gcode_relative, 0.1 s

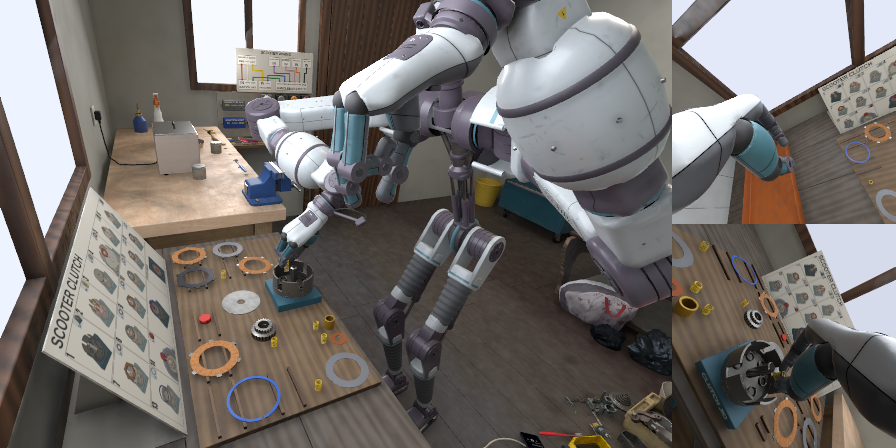R 580 -32 116, 21 -36 -91, 94 33 8, 0, tips 22 43 153, 24 72 154, 9 56 79. L 707 438 508, 0 0 -100, -100 0 0, 10, tips 21 -36 153, 23 -79 155, 9 -54 93. Base. Camera 953 734 647, -51 -74 -44, -84 53 8

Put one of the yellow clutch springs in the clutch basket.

T1 G91 G1 X0.0 Y-0.3 Z-1.4 A0.0 B0.0 C0.0 S0.0
T2 G91 G1 X0.0 Y0.0 Z0.0 A0.0 B0.0 C0.0 S10.4
